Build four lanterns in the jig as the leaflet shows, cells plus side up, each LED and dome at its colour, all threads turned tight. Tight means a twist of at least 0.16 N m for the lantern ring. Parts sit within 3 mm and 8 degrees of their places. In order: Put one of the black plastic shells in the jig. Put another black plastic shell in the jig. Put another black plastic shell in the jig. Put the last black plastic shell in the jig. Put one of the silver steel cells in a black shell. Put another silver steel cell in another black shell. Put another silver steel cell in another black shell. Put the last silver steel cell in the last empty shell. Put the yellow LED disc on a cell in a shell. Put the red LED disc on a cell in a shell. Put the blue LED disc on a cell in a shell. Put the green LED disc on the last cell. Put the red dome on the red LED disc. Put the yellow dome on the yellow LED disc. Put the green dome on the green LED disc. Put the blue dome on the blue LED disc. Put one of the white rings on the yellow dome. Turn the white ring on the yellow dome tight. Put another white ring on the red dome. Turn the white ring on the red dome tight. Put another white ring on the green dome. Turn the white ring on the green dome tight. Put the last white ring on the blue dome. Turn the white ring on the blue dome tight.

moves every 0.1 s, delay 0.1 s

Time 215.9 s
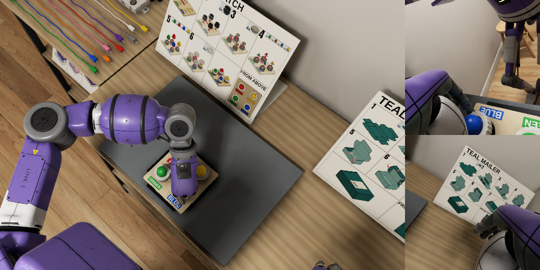C565 R544679256500600500577500563096t515488623i521606624m504606625r487607622e539664173 L484729317502600500514500599025t516480624i515427625m506455563r490457556e419680338

L500501500501543502500
L501499500501522502500
L501499500501507501500t498489499i502512498
hold
hold
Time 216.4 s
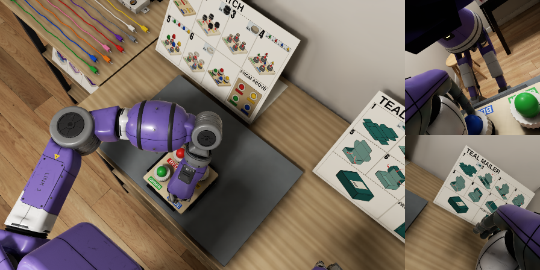C565 R544679256500600500577500563096t515488623i521606624m504606625r487607622e539665174 L484729316501600500551500586025t515480625i515427625m506455563r490457556e429679336

L500501500500496500500t499494499i500506499
L500501500500490500500t501500500i499500500
L500501500500480500500t501501500i500499500e487498504
L500500500500471500500t501502500i500499500
L500500500500459500500i500498500
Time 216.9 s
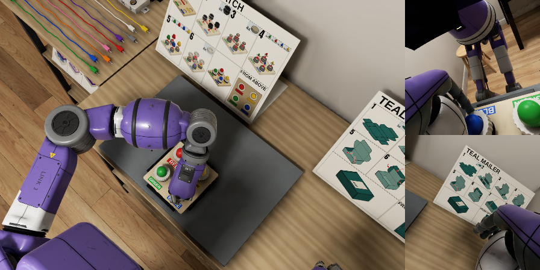C565 R544679256500600500577500563096t515488623i521606624m504606625r487607622e539665174 L485729316501600500528500596028t515482625i515425626m506455563r490457556e423679337

L500501500500450500500t500502500i500497500e456500508
L500500501500447500500t500503500i500496500
L499499500499446499500m500501503r500501502e450497503
L500499500500444499500m500501507r500502506
L500499500500446499500m500502507r500503507
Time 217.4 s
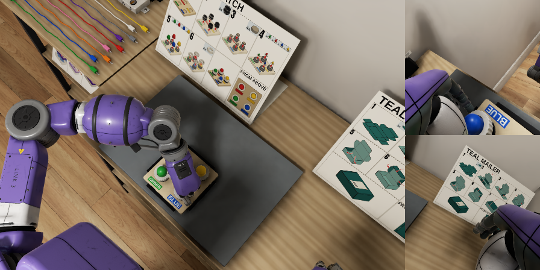C565 R544679256500600500577500563096t515488623i521606624m504606625r487607622e539665174 L485730317499600501439499579032t515485625i515421626m507456566r490458559e400678340

L500500500500450499500m500500506r500502506e467491495
L500499500500454498500m500500504r500501504
L500499499500457499500m500500503
L500500499499456499500
L500500500500455499500m500500501r500500501e502505501
